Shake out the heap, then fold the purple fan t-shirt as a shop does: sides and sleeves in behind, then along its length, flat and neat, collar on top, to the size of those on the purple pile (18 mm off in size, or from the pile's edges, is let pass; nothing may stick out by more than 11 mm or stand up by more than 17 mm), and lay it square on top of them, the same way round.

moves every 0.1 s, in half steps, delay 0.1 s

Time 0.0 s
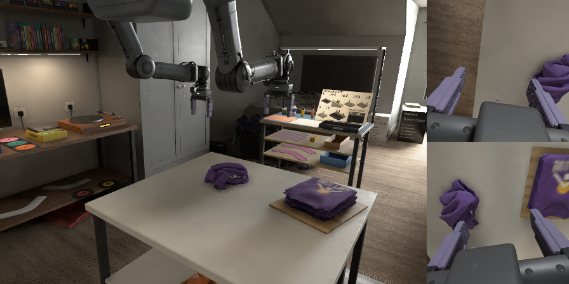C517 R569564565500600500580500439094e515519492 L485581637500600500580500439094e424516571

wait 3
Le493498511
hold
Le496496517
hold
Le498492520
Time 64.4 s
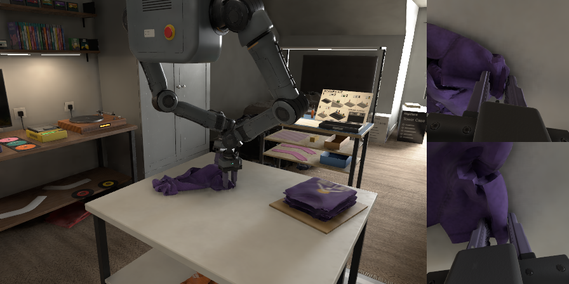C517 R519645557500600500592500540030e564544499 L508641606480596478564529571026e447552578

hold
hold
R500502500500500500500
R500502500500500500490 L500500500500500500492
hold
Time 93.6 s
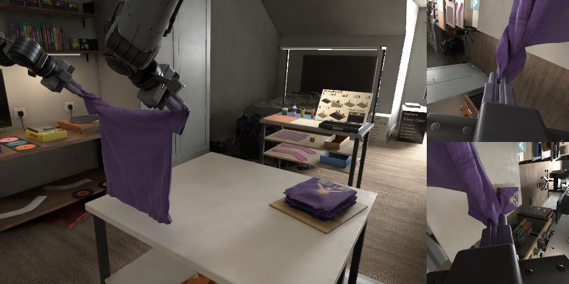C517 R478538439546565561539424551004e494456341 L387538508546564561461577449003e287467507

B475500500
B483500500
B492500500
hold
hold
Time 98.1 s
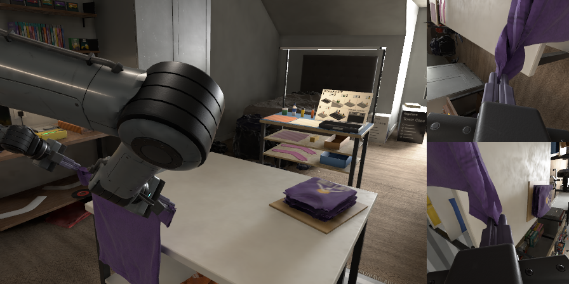C517 R471600429546564561539424551004e487518331 L380600498546564561461577449003e279530497

hold
hold
hold
hold
B505500500
B515500500
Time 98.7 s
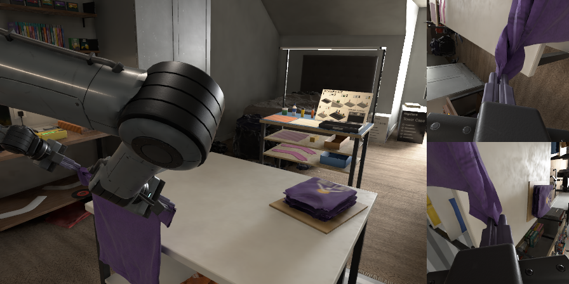C517 R471600429546565561539424551004e487518331 L380600498546564561461577449003e279530497

B526500500
B537500500
R502498504 B547500500
B555500500
B560500500
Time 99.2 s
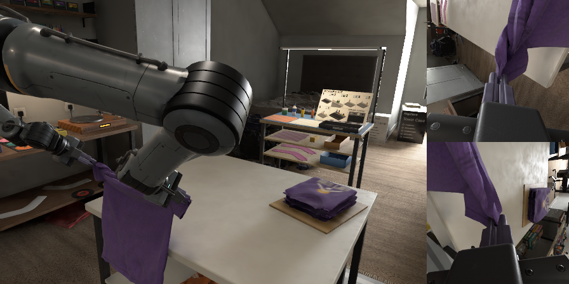C517 R482600444546564561539424551004e496518344 L391600513546564561461577449003e289530510

B563500500
B564500500
B562500500
B558500500
B553500500
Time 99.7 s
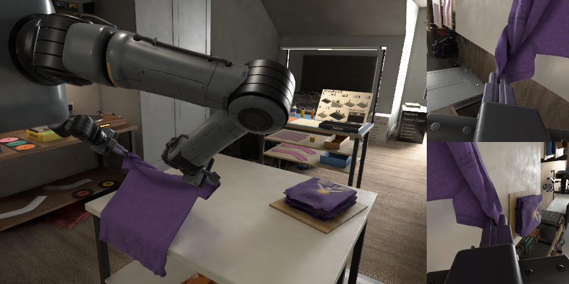C517 R503600472546564561539423551004e517518371 L413600541547564561461577449003e310530537

B546500500
B536500500
B525500500
B514500500
hold
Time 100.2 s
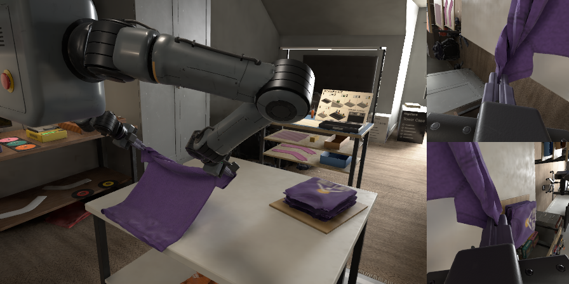C517 R516600489546564561539423551004e531518389 L425600557547564561461577449003e324530556

hold
hold
hold
hold
hold
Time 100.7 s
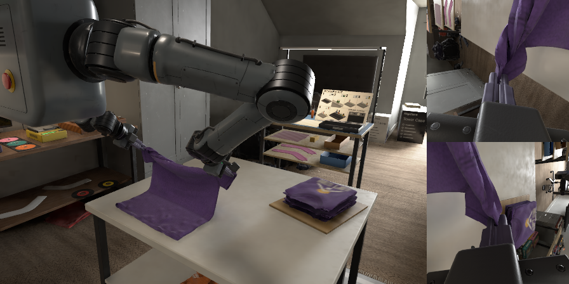C517 R515600489546564561539424551004e532518390 L425600557547564561461577449003e324530556

hold
R500500500
hold
hold
hold
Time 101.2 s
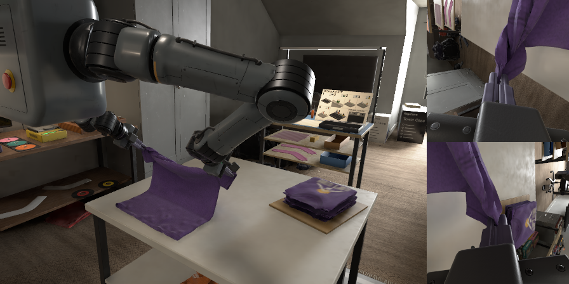C517 R515600489546564561539424551004e532518390 L425600557547564561461577449003e324530557

hold
hold
hold
hold
hold
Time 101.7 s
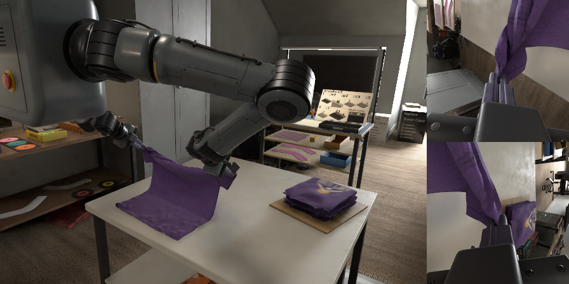C517 R515600489546564561539424551004e532518390 L425600557547564561461577449003e324530557

hold
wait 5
R500496500 L500496500
R500488500e500488500 L500488500e500488500
R500478500e500476502 L500478500e500476500
R502468502e500466502 L500468502e502466500
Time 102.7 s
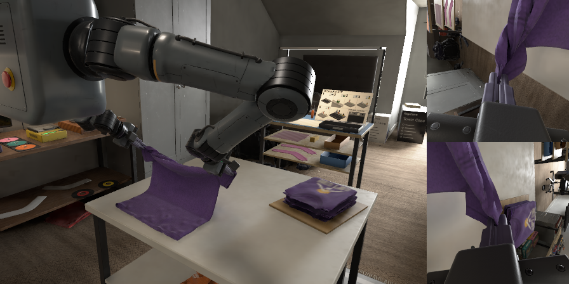C517 R515598488546564561539424551004e532517390 L425598557547564561461577449003e324529557

R502458502e500460500 L500460502e500460500
R500450500e499454494 L502450500e496456498
R500446500e499454492 L502446500e494456499
R500452500e500456496 L500452500e496456500
R500462500e500460500 L500462502e500460500
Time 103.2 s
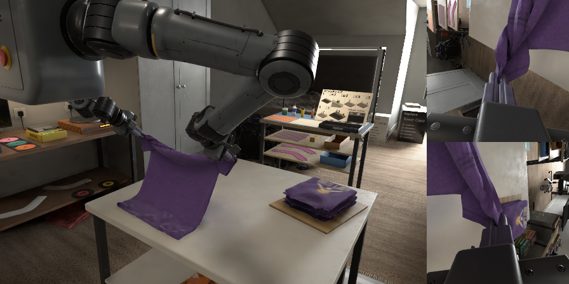C517 R515585489546564561539424551004e532506389 L425585557547564561461577449003e323518556

R500462500e500462502 L500462502e500460500
R502462500e500462502 L500462502e502460500
R502458502e500458500 L500458502e500458500
R500460500e500458500 L500458500e500458500
R500458500e500460500 L500458500e500458500
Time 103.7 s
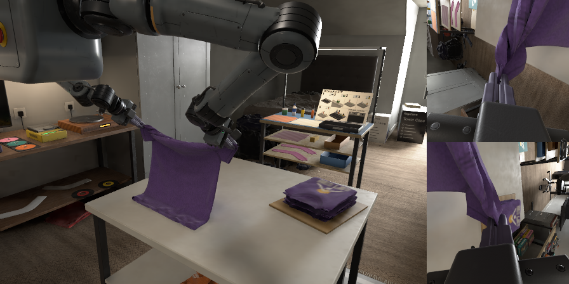C517 R516574489546564561539424551004e532495389 L425574557547564561461577449003e323507556

R500458500e500460500 L500460500e500458500
R500458500e500458500 L500458502e500458500
R500460500e500458502 L500460502e502458502
R500462502e500460502 L500462500e502460502
R502462502e500462500 L502460502e500462500
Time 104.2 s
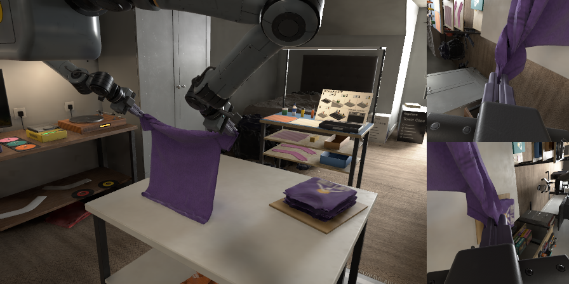C517 R515563488546564561539424551004e532483389 L425563557547564561461577449003e323495556

R502462500e500462498 L500460500e500460500
R500462500e500462500 L500462500e500460500
R500462500e500462500 L500462502e500462500
R500464500e500464502 L500466502e504462502
R500474500e501468506 L500474500e508464503
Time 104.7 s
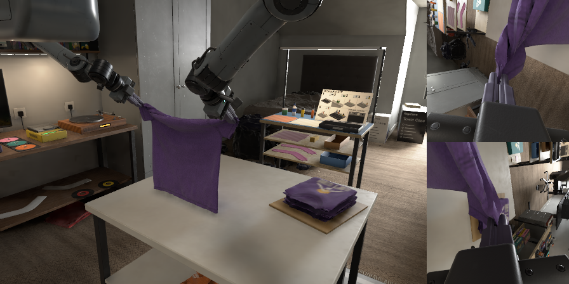C517 R516553489546564561539424551004e532473389 L425553557547564561461577449003e323485556

R500486500e501480506 L500486500e508478501
Le502492500
hold
hold
hold
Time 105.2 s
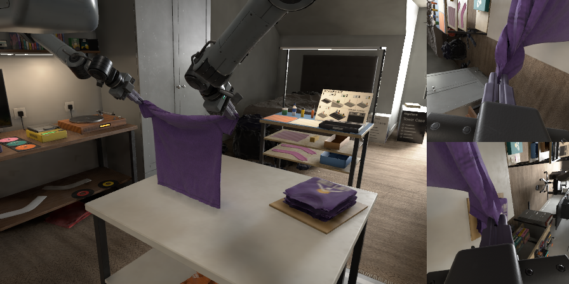C517 R515550488546565561539424551004e532468390 L425550557547564561461577449003e324480557

hold
hold
hold
B496500500
B487500500
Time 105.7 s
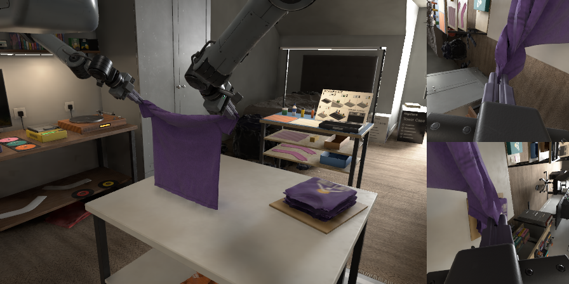C517 R515550488546564561539424551004e532468390 L425550557547564561461577449003e324480557

B476500500
B465500500
B455500500
B447500500
B441500499
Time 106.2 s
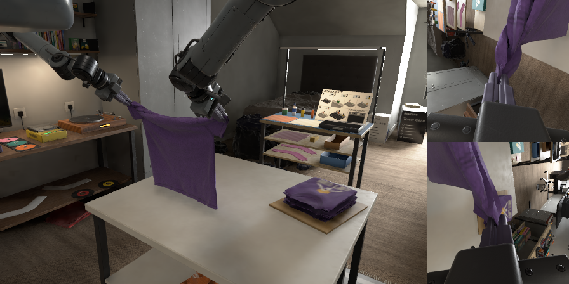C517 R505550474546564561539424551004e523468378 L414550543547564561461577449003e315480545

B437500499
B436500500
B436500500
B439500500
B443500500
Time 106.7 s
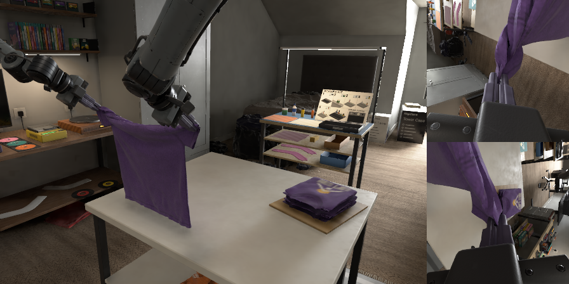C517 R483550446546565561539424551004e502468351 L393550515547564561461577449003e295480517

B449500499
B457500499
B467500500
B478500500
B489500500
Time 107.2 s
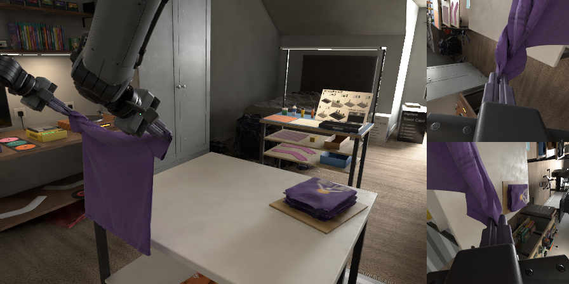C517 R469550427546565561539424551004e486468330 L379550496547564561461577449003e279480496

hold
hold
hold
L500500500
hold
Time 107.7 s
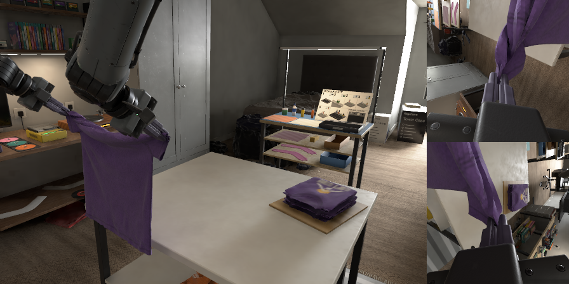C517 R468550426546564561539424551004e484468327 L378550495547564561461577449003e277480494

hold
R500500500 L500500500
hold
hold
R500506500e500506500 L500506500e498506500
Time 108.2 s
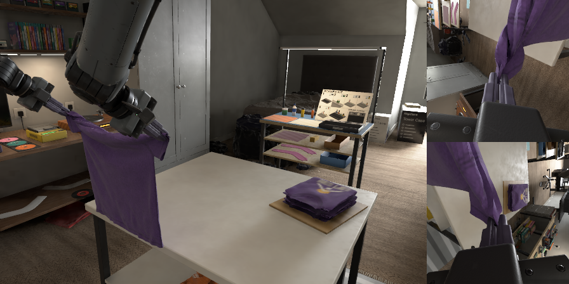C517 R468550426546564561539424551004e484468327 L378550495547564561461577449003e278480494

R500516500e500516500 L500516500e498516500
R500526500e500528500 L500526500e500528500
R500536500e500538498 L500536502e500536500
R500546500e500544500 L500546502e502542500
R500552502e501548506 L500552500e506544501
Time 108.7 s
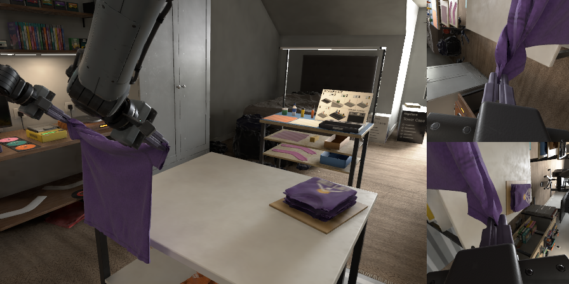C517 R468557425546565561539424551004e484474328 L378558495547564561461577449003e278486494

R502550502e500546504 L500550500e506544501
R500544500e500544500 L500544502e502542500
R500540498e500540498 L500540500e500540500
R500540500e500540500 L500540500e500540500
R502540500e500540500 L500540500e500540500
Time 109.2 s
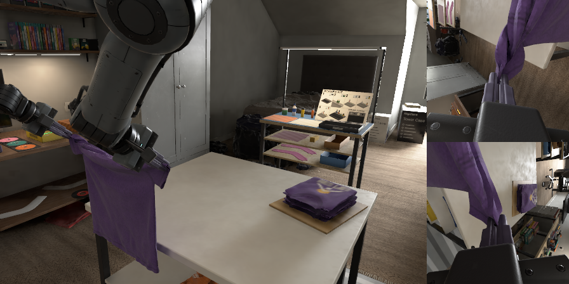C517 R468570426546564561539424551004e484487328 L378571495547564561461577449003e278498494

R500538500e500540498 L500538502e500540500
R500538500e500540500 L500540500e500540500
R500538500e500538500 L500538500e500540500
R502538500e500538500 L500538500e500538500
R500540500e500540500 L500538502e500538500
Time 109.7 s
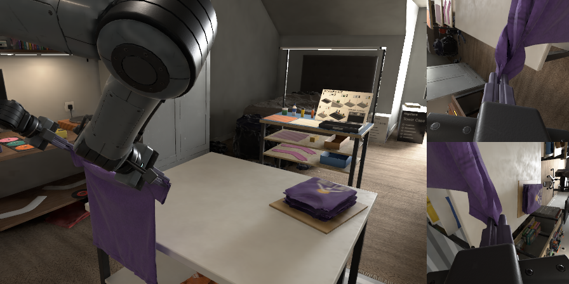C517 R468581426546564561539424551004e484498328 L378581494547564561461577449003e278509494

R500540500e500540500 L500540502e500538500
R500536502e500538500 L500536500e500538500
R502536500e500536500 L502536500e500536500
R500536500e500536500 L500536500e500536502
R500538500e500540500 L500540502e500540502
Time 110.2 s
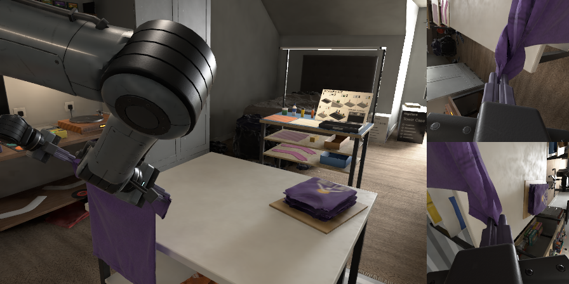C517 R468592426546564561539424551004e484508328 L378592495547564561461577449003e278520494

R500538500e500542496 L500538502e498542500
R500530500e499538492 L500530500e492538499
R500518500e499524494 L500518500e494524499
hold
R502502502
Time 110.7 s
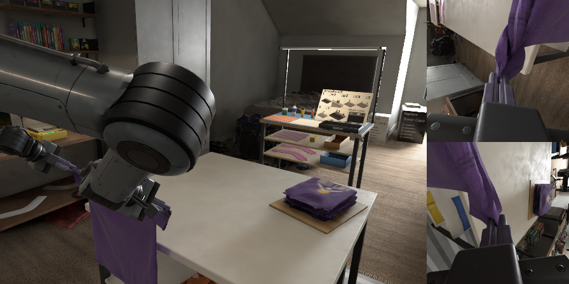C517 R468600425546564561539424551004e484518327 L378600494547564561461577449003e277530494

hold
hold
hold
hold
hold
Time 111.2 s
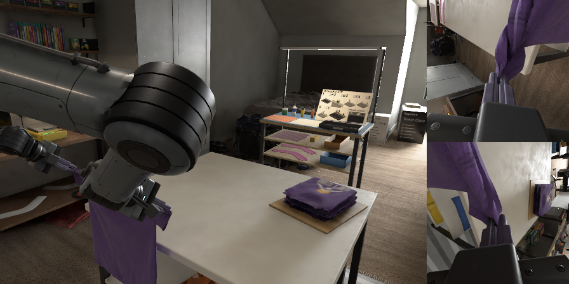C517 R468600426546564561539424551004e484518327 L378600495547564561461577449003e278530494

B504500500
B514500500
B529500500
B542500500
B552500500
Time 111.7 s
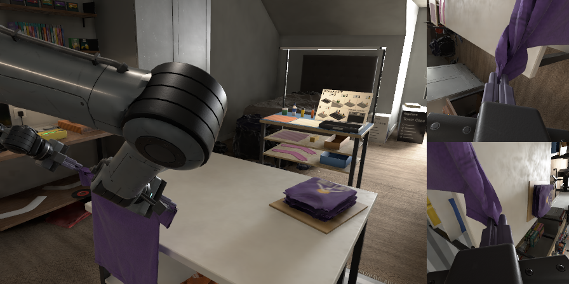C517 R473600432546565561539424551004e488518332 L383600501547564561461577449003e281530499

B557500500
B557500500
B552500500
B544500500
B533500500
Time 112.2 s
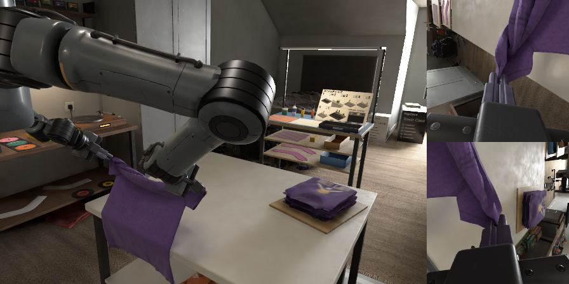C517 R492600457546564561539423551004e506518356 L402600526547564561461577449003e299530523

B518500500
hold
hold
hold
hold
